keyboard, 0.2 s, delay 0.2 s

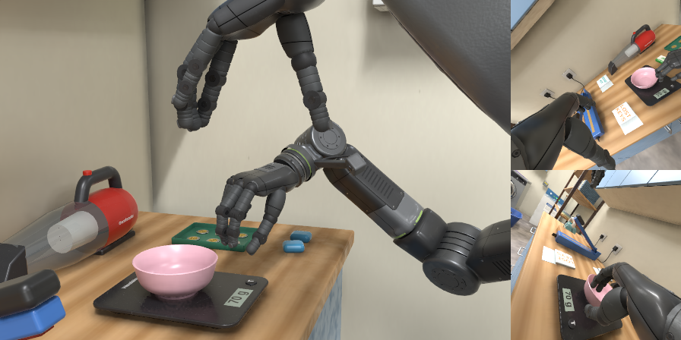R -22 272 798, -36 88 -31, -66 -47 -59, 31, tips 15 24 125, 24 70 125, 7 70 125, -10 41 65, -22 39 60. L 2 56 514, 0 100 0, 95 0 -31, 96, tips 15 12 123, 21 -106 124, 4 -106 125, -13 -107 122, -28 -104 102. Camera 361, 0 20 98, 100 1 0

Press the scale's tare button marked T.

R> d1 f5 q2 x1
